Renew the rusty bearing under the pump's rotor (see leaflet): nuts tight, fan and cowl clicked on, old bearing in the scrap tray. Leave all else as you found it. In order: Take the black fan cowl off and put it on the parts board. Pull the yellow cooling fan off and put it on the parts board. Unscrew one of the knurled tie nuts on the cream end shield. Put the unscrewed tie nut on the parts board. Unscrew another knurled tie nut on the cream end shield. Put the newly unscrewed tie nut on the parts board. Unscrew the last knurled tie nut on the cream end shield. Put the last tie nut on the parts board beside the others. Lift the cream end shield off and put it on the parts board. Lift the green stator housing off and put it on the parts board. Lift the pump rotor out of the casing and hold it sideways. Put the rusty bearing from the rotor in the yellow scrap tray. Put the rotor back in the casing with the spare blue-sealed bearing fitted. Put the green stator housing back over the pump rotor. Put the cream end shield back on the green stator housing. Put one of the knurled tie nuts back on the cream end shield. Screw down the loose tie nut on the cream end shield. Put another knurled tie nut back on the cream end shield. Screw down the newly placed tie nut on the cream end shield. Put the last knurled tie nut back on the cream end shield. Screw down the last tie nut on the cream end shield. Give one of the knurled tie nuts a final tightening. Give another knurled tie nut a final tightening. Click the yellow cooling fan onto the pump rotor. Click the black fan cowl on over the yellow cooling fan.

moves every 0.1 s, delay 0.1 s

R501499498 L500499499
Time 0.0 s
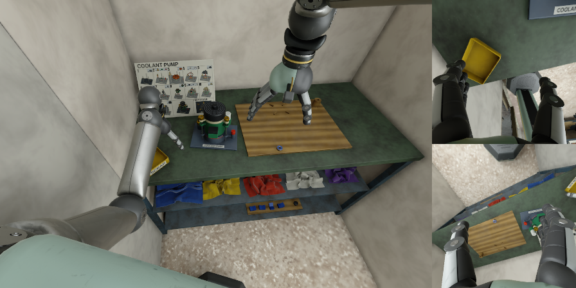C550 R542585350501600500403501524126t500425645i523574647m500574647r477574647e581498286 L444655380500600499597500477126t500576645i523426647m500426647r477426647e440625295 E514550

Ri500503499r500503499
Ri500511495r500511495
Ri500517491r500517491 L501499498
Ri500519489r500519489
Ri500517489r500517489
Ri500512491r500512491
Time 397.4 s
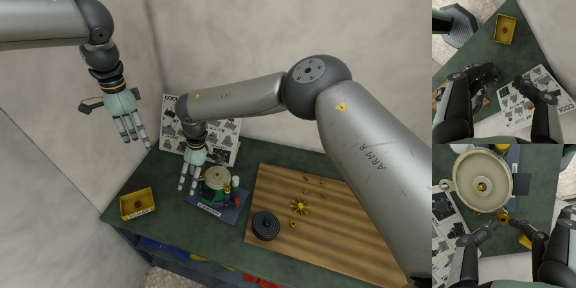C545 R484644359500600500471500404016t500483645i523599633m500516646r477599632e539537319 L434597363500600500448500586035t500527645i523474646m500474646r477397629e400511297 E499545

R501500499501448501500e498502500
R502499499501447500500e499503500
R503499499500448500500e498504500
R502499499500448500500e498504500
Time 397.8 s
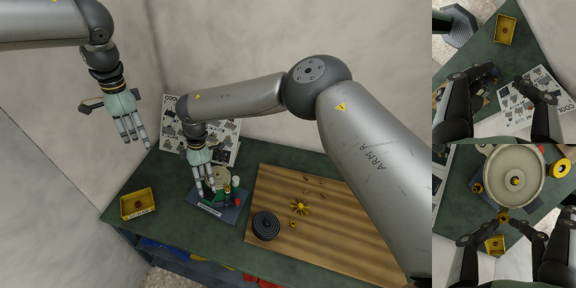C545 R484644359500600500547500412016t500483645i523599633m500516646r477599632e539537319 L434598363500600500448500586035t500527645i523474646m500474646r477397629e400511297 E499545

R501499499501448501500e498502500
R501499499501447501500e497499499
R502500499501450501500e497502500
R502504499500467500500
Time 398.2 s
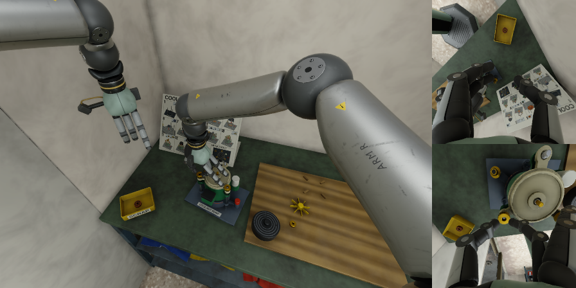C545 R484644360500600500596500471016t500483645i523599633m500516646r477599632e539537319 L434597363500600500448500586035t500527645i523474646m500474646r477397629e400511297 E499545

R501508499500491500500
R501507498500518500500
R501503498500540500500
R502503498500551500500
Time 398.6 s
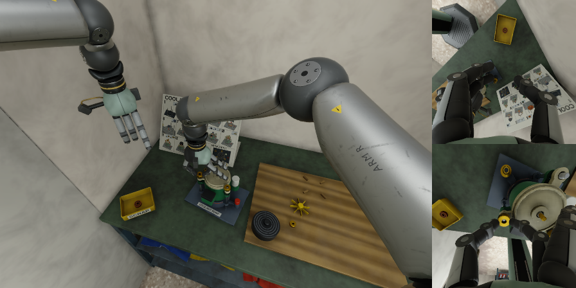C545 R484646360500600500599500489017t500483645i523599633m500517646r477599632e538539319 L434597363500600500448500586035t500527645i523474646m500474646r477397629e400511297 E499545

R502503498499553500500m500499501
R502502498499554500500
R502502498499554499500t500500501m500498501e501515502
R502503498499554499500
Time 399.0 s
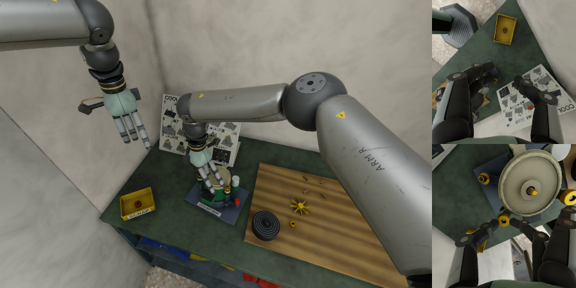C545 R483646360499600500564501423018t500482645i523599633m500518647r477599632e542546321 L434598363500600500448500586035t500527645i523474646m500474646r477397629e400511297 E499545

R502502498499553499500
R502502498499554499500m500497499e497511500
R502503498499554499500t500501500m500497499e495503500
R502503498500554499500e496502500
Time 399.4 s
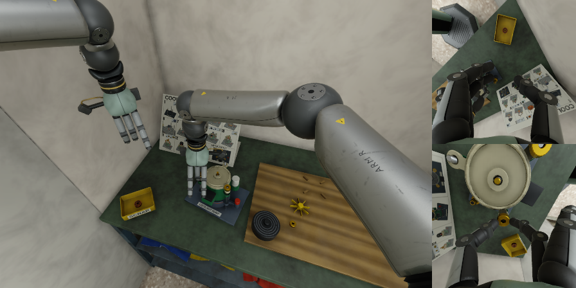C545 R483646360500600500490500400018t500481645i523599633m500517648r477599632e542550321 L434597363500600500448500586035t500527645i523474646m500474646r477397629e400511297 E499545

R502502497500554500500m500496498e498503500
R502502497499553500500t500502500e498503500 Le503501502
R502503498499553500500e496503498
R502502498499554500500e497503498
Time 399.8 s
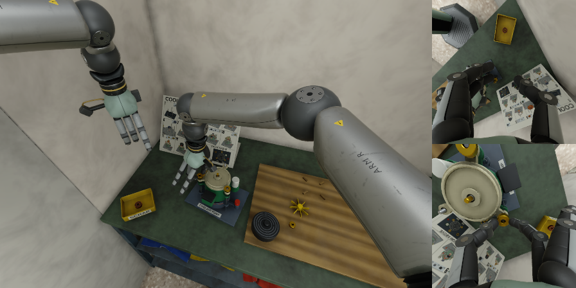C545 R483647360500600501422500437017t500481645i523599632m500516647r477599632e542551321 L434598363501600500448500586035t500527645i523474646m500474646r477397629e400511297 E499545

R501502497499554500500
R501502497499553500500m500496499e498505501
R501502497499553500500t500503499e496499499
R501502498499554500500t500504499
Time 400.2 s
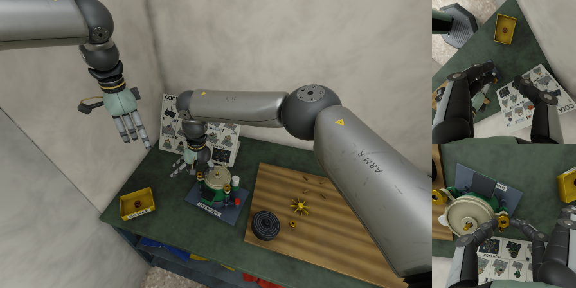C545 R483646360500600500401500511018t500481646i523599632m500517646r477599632e542550321 L434597363500600500448500586035t500527645i523474646m500474646r477397629e400511297 E499545

R501501498499554500500e498505500
R501502497500553500500m500495500e497498499
R501502498500553499500t500504499 Le503501503
R501502498499554500500t500504499e499512501
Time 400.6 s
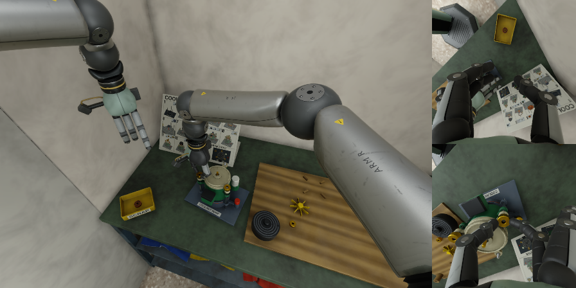C545 R483647360500600500438500578018t500481645i523599632m500517647r477599632e542551321 L434598363500600500448500586035t500527645i523474646m500474646r477397629e399511297 E499545

R502501498499552500500t500505499m500495499
R502496498500534500500
R501492498500513500500m500493498e498493500
R501492498t500504498e497492500
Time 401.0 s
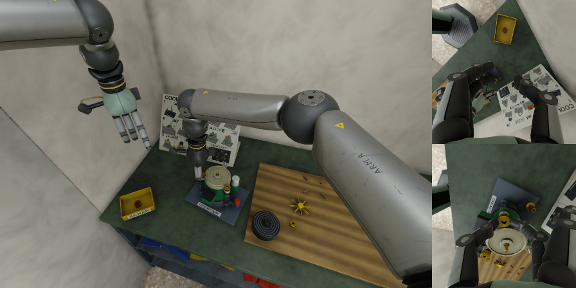C545 R483646360500600500500500600018t500482645i523599632m500518648r477599632e543553321 L434597363500600500448500586035t500527645i523474646m500474646r477397629e400511297 E499545

Rt500502499m500495498e497497500
Rt500498500m500502500
Rt500497501m500504501
R501500499500498500500
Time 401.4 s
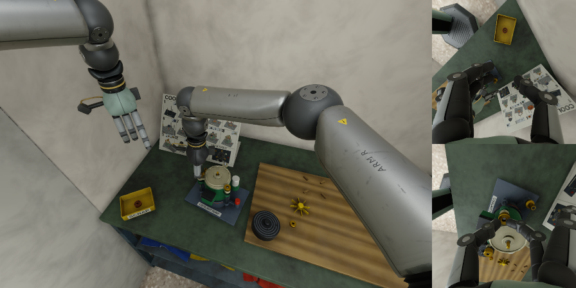C545 R484644360500600500503500600008t500485644i523599632m500511646r477599632e543551321 L434597363500600500448500586035t500527645i523474646m500474646r477397629e400510297 E499545

R501500499501480500500
R500499499501459501500
R501498498500450501500t500499500m500501500
R501499498500448500500e492488498
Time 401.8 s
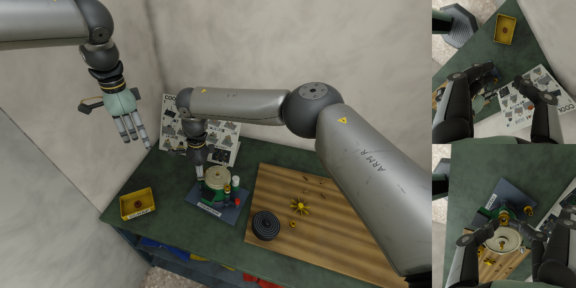C545 R483644360500600500472500596014t500483645i523599632m500515647r477599632e542549321 L434597363500600500448500586035t500527645i523474646m500474646r477397629e400511297 E499545

R501499499501447500500
R500499498501447501500
R500500498500447501500e493487497
R501499498501447500500
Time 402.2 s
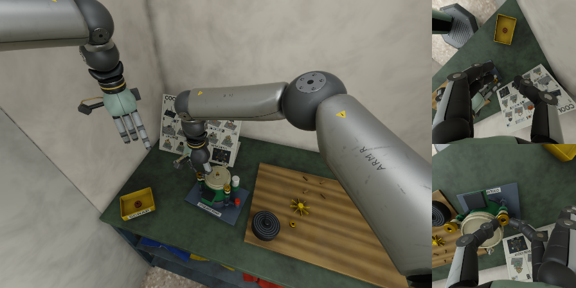C545 R483644360500600500412500548015t500483645i523599632m500516647r477599632e541544320 L434598363500600500448500586035t500527645i523474646m500474646r477397629e400511297 E499545

R501499498501447500500
R501499498500447501500
R501499498500448501500e497499499
R502499499501448500500e500506501
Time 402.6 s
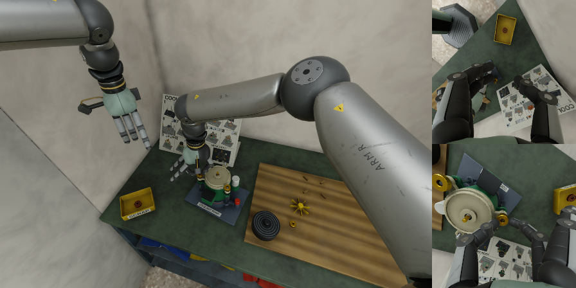C545 R483644359500600500405500470016t500482645i523599632m500516647r477599632e538537319 L434597363500600500448500586035t500527645i523474646m500474646r477397629e400511297 E499545

R502500499501447500500e500506501
R502499499500447501500
R502499498500447501500e496499499
R501499498501448500500e499503500
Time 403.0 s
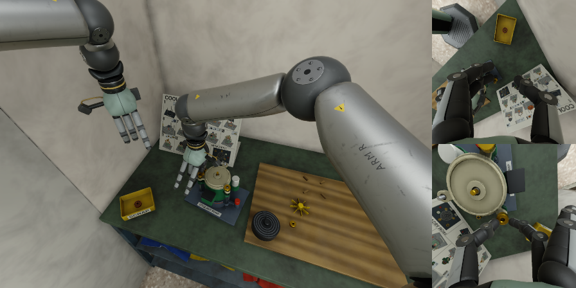C545 R483644359500600500454500411016t500482645i523599632m500516647r477599632e538537319 L434597363500600500448500586035t500527645i523474646m500474646r477397629e400511297 E499545

R501499498501448500500e499503500
R502499499501447500500e499502500
R502499499501447501500e498502500
R502500499500448501500e498503500
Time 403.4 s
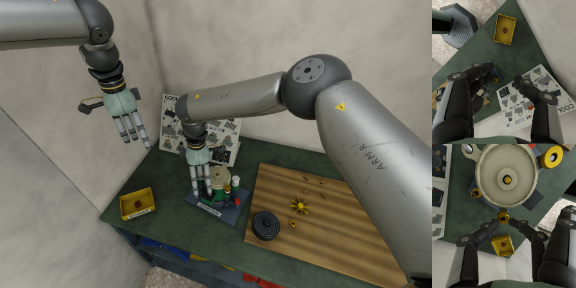C545 R484644359500600500532500405016t500482645i523599632m500516647r477599632e539537319 L434597363500600500448500586035t500527645i523474646m500474646r477397629e400511297 E499545

R502499499500447500500e497504500
R502500499501449500500e497503500
R501504499501467500500
R501508499500490500500e497512501
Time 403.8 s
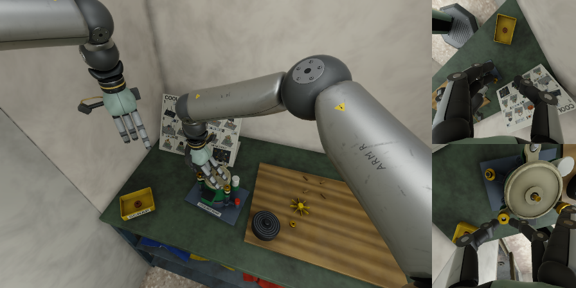C545 R484644360500600500589500455016t500482645i523599632m500516647r477599632e539538319 L434597363500600500448500586035t500527645i523474646m500474646r477397629e400511297 E499545

R501506498500518500500
R502504498500541500500
R502503499500551500500
R502502499499554500500
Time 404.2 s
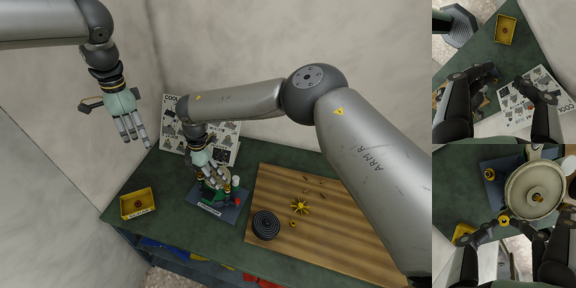C545 R484646360500600500579500439018t500482645i523599632m500517647r477599632e540542320 L434597363500600500448500586035t500527645i523474646m500474646r477397629e400510297 E499545

R502502498499554500500e502513502
R502502498499555499500
R502501498499555499500m500497499
R502501497500554500500t500502500e501511501
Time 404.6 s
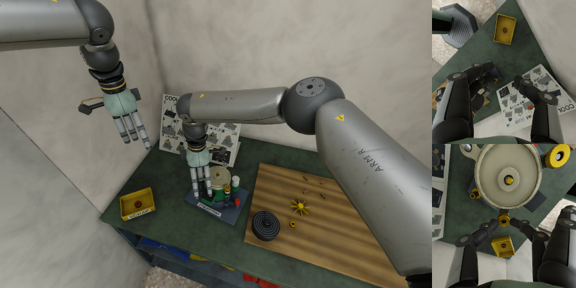C545 R483647360500600500512500401019t500481645i523599632m500518647r477599632e541548321 L434598363500600500448500586035t500527645i523474646m500474646r477397629e400511297 E499545

R502501498500554500500e499506500 Le502501502
R502501498499554500500m500496499e497504500
R502501498499554499500t500504499e495502499 Le504506501
R501499498499554499500e495502500
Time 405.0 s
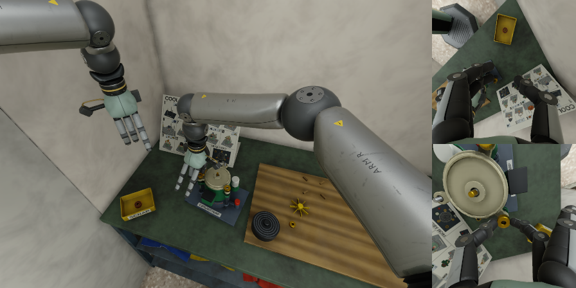C545 R483648360500600500438500422020t500480646i523599632m500518647r477599632e542552321 L434599362500600500448500586035t500527645i523474646m500474646r477397629e399511297 E499545

R501499497500553500500t500505499m500495499e499503500
R501499497499553500500e497502500
R501500497499553500500m500494499e496503500 L502499498
R501500497500553500500t500505499m500494498e498503500
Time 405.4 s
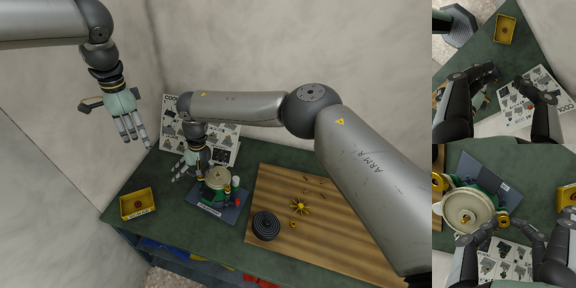C545 R483647360500600500400500491019t500481645i523599632m500518647r477599632e542550321 L434597363500600500448500586035t500527645i523474646m500474646r477397629e400511297 E499545

R500500497500553500500m500493498e497502499
R500501498499553501500e498502499
R500500498499553501500m500492497e499502501
R500499498500554500500t500505498e498505501
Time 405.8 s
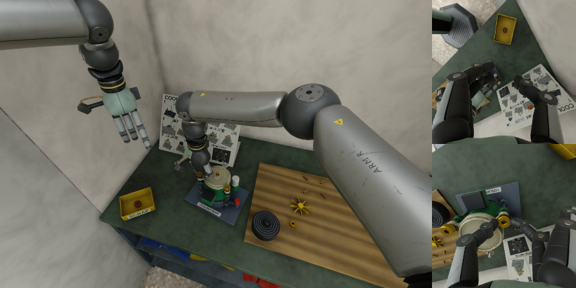C545 R484647360500600500424500564019t500481646i523599632m500518647r477599632e542550321 L434597363500600500448500586035t500527645i523474646m500474646r477397629e400511297 E499545

R500500498500553500500m500492497e498504501
R501499498500550500500m500491497
R501494499500533500500
R501490499500513500500t500506498
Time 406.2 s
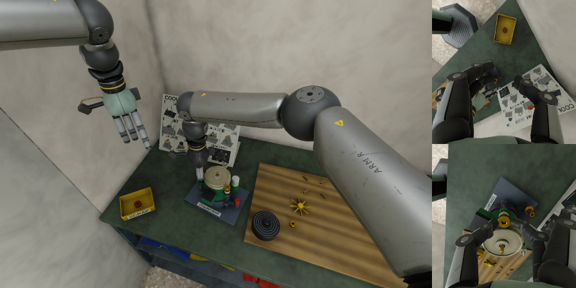C545 R483647360500600500491500600019t500481645i523599632m500518647r477599632e542552321 L434597363500600500448500586035t500527645i523474646m500474646r477397629e400511297 E499545

R501491499m500490497
R501496498t500502499m500496499
Rt500498501m500503501
Rt500496501m500506502
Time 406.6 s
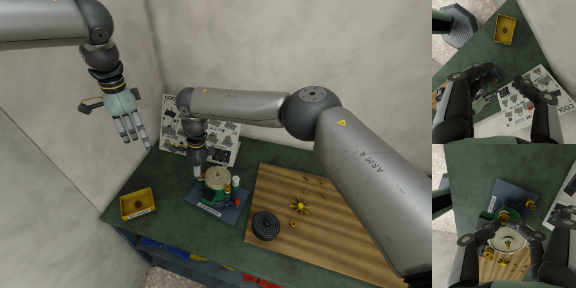C545 R483644360500600500503500600006t500486644i523599632m500509645r477599632e543551321 L434597363500600500448500586035t500527645i523474646m500474646r477397629e400511297 E499545

R502499499500497501500m500506502
R501499499500480501500
R501499499500459501500e494489498
R500499498500449500500
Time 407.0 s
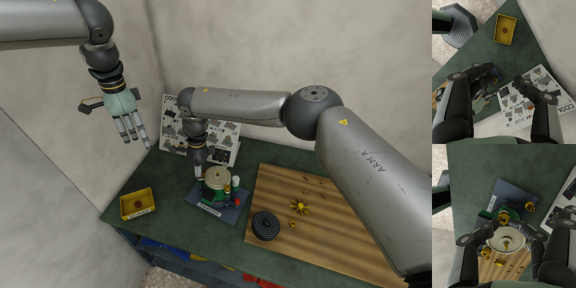C545 R483644360500600500490500600014t500483645i523599632m500515647r477599632e543551321 L434597363500600500448500586035t500527645i523474646m500474646r477397629e400511297 E499545

R500499498501447500500
R500499498501447501500
R501499498500446501500e492485497
R502499498500446501500
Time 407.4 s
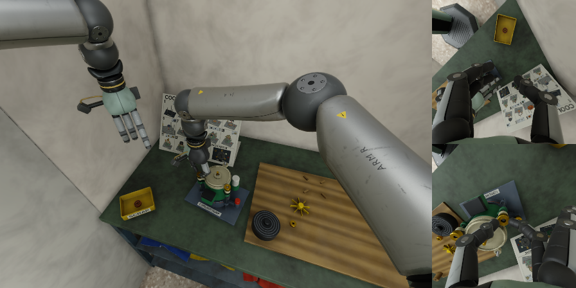C545 R483644360500600500423500563015t500482645i523599632m500516647r477599632e541544321 L434597363500600500448500586035t500527645i523474646m500474646r477397629e400510297 E499545

R501499498501446501500
R501500498501447500500
R501499498501447500500e495496498
R501499498501447501500e499501500
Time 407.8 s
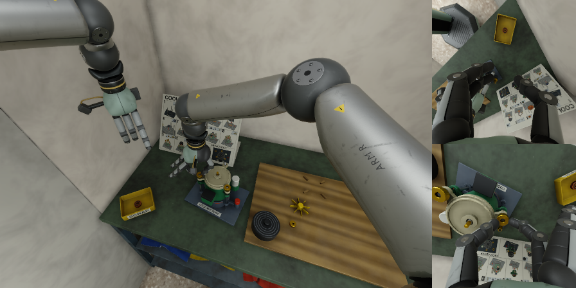C545 R483644360500600500401500487015t500482645i523599632m500516647r477599632e538538319 L434597363500600500448500586035t500527645i523474646m500474646r477397629e400511297 E499545

R502499499501447501500e498502500
R503499499501447500500e498503500
R502499498501446500500e498503500
R502499498500447500500e498503500
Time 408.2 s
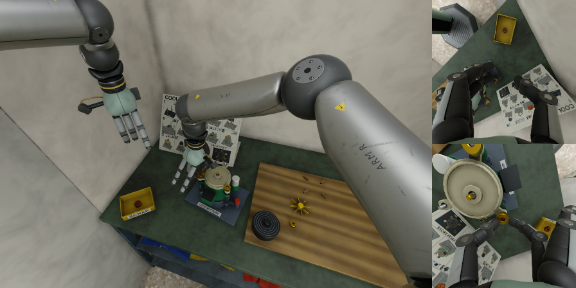C545 R483644360500600500441500419015t500482645i523599632m500516647r477599632e539537319 L434597363500600500448500586035t500527645i523474646m500474646r477397629e400510297 E499545

R501499499500446501500e497503500
R501500499501447501500e498502500
R502500499501447501500e498502500
R502499499501447500500e497500499
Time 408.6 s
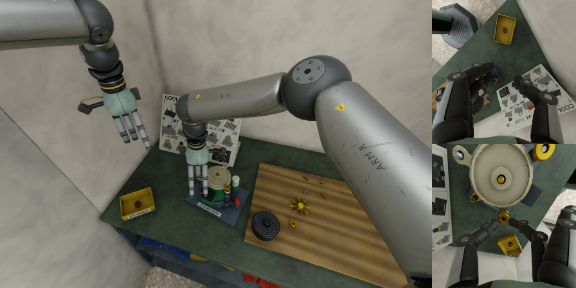C545 R483644360500600500517500401015t500482645i523599632m500516647r477599632e539538319 L434597363500600500448500586035t500527645i523474646m500474646r477397629e400511297 E499545

R502499499501449500500e497503500
R501504498501466500500
R502508498500490500500e500513502
R502507498500518500500
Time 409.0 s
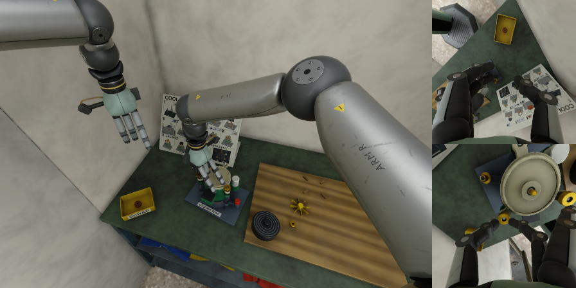C545 R484645360500600500575500434015t500482645i523599632m500516647r477599632e538538319 L434597363500600500448500586035t500527645i523474646m500474646r477397629e400511297 E499545

R502503499500541500500
R502503499499552500500
R502502499499555500500
R502502499499555499500e499514501
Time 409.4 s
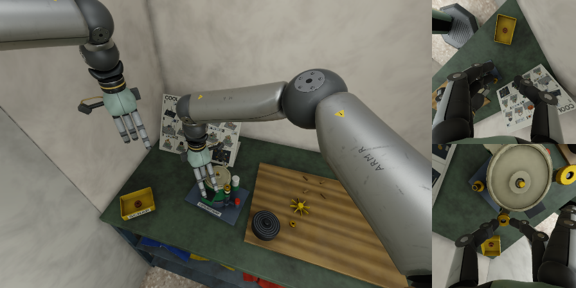C545 R483646360499600500537501407017t500482645i523599632m500517647r477599632e541544321 L434597363500600500448500586035t500527645i523474646m500474646r477397629e400511297 E499545

R502502498499555499500t500500501
R502502498499555499500
R502502498499555500500t500501501m500498500e499509500
R502502498499555500500m500498499e498503501
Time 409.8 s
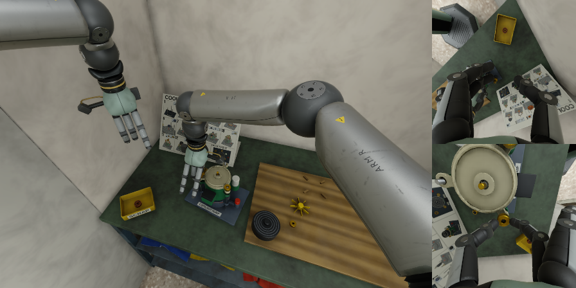C545 R483646360500600500458500409018t500481645i523599632m500517647r477599632e542550321 L434597363500600500448500586035t500527645i523474646m500474646r477397629e400510297 E499545

R502502497499554499500e495503499
R501502497499554499500m500497499e495504500
R501501498499556500500e497502499
R501501497499555500500t500502499e498505500
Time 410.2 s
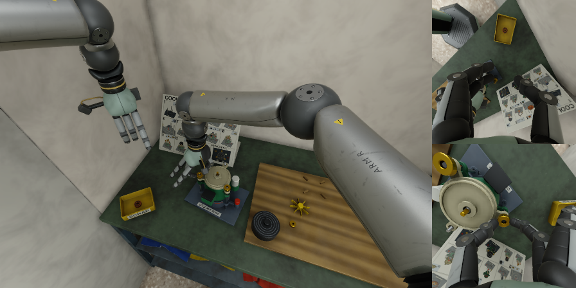C545 R483646360500600500406500467019t500481646i523599632m500517647r477599632e542550321 L434597363500600500448500586035t500527645i523474646m500474646r477397629e400511297 E499545

R501502498499554500500t500503499m500496499e497504500
R501501498500554500500e498502500
R500501498500555500500e498503500
R500501498499555500500t500503499m500495499e497504501
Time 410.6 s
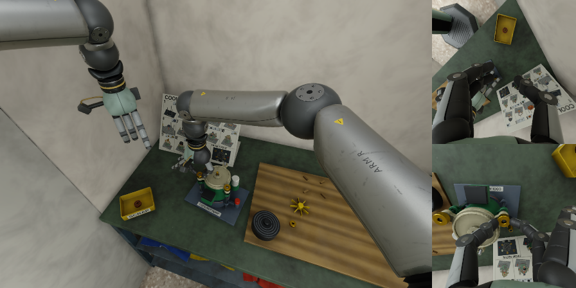C545 R483646360500600500411500546019t500481645i523599632m500517647r477599632e542550321 L434597363500600500448500586035t500527645i523474646m500474646r477397629e400510297 E499545

R501501498499555500500e498506500
R501501498500555500500t500504499e499503500
R501500498500553500500
R501496498500534500500m500494499
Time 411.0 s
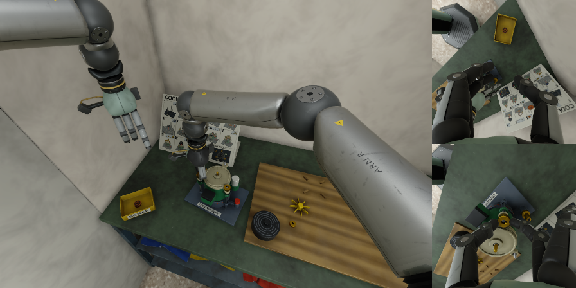C545 R483647360500600500472500596019t500481645i523599632m500517647r477599632e542551321 L434597363500600500448500586035t500527645i523474646m500474646r477397629e400511297 E499545

R501492498500514500500t500505498
R501493499
Rt500501499m500497499
Rt500498500m500502500
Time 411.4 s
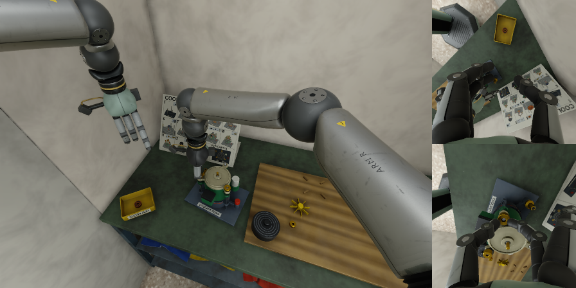C545 R483645360500600500502500600010t500485644i523599632m500513646r477599632e543552321 L434598363500600500448500586035t500527645i523474646m500474646r477397629e400511297 E499545

Rt500497501m500504501
R502498498
R504491498500498500500t500495501m500506501
R508484497500495500500t500492500m500508500e508488502
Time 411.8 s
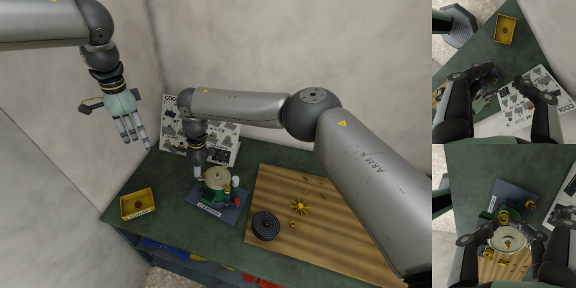C545 R484644360500600500502500600015t500483645i523599632m500515647r477599632e543552321 L434598363500600500448500586035t500527645i523474646m500474646r477397629e400511297 E499545

R522482491500488501500t500493500e524479502
R538485486500480501500e540475502
R548489483500472500500e548476499
R550494482500466500500e548481496
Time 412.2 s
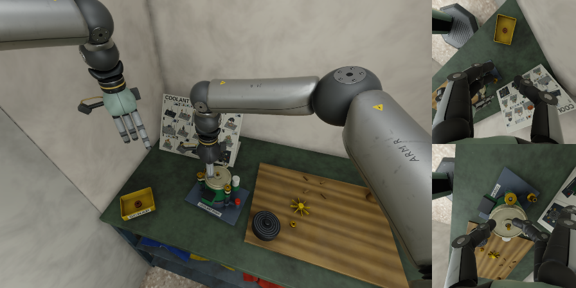C545 R495638356500600500479500598029t500476645i523599632m500522647r477599632e555543322 L434597363501600500448500586035t500527645i523474646m500474646r477397629e400511297 E499545

R549498482500461500500
R548499483500457500500
R545502484500455500500
R543504484500455500500
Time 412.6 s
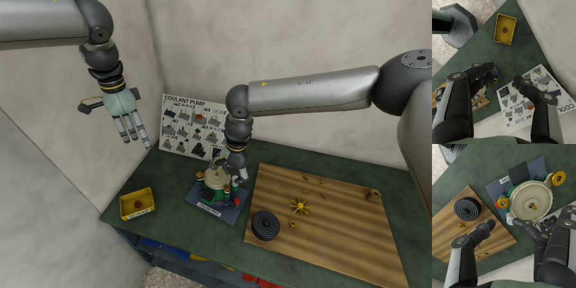C545 R516637349500600500427500568030t500476645i523599632m500523647r477599632e575536319 L434597363500600500448500586035t500527645i523474646m500474646r477397629e399511297 E499545

R541505485501455500500
R540506486501455500500
R539508486500455500500
R538510486500455499500
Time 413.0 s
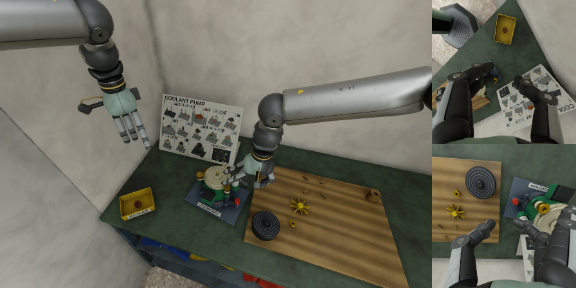C545 R534640343499600500400499507030t500476645i523599632m500523647r477599632e591533314 L434597363500600500448500586035t500527645i523474646m500474646r477397629e399511297 E499545

R536511486501455500500
R536513486501455500500e530511485
R538516487501455499500e530518485
R538520487500455499500e530524484
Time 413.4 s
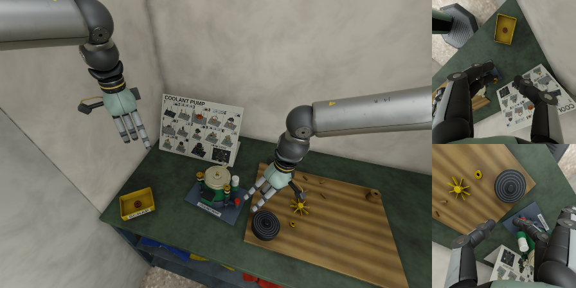C545 R550645337499600500418499443030t500476645i523599632m500523647r477599632e604534307 L434597363500600500448500586035t500527645i523474646m500474646r477397629e399511297 E499545

R537525486500455500500e529528482
R537529486501456500500e527530480
R534535487501457499500e521530483
R529540489501460499500e516531487
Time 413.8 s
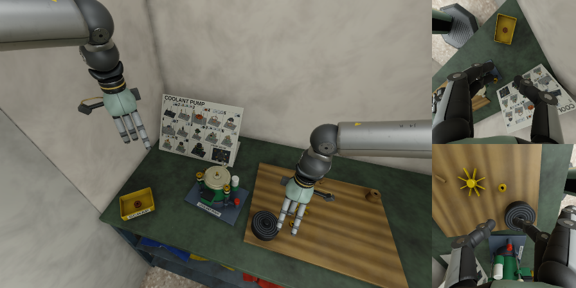C545 R566657332499600500470500404030t500475645i523599632m500523647r477599632e618545299 L433597363500600500448500586035t500527645i523474646m500474646r477397629e399511297 E499545

R521543491500467500500e507527492
R514542494500474500500e501529497
R507532497501483500500e498523500
R502522498501490500500e497513502
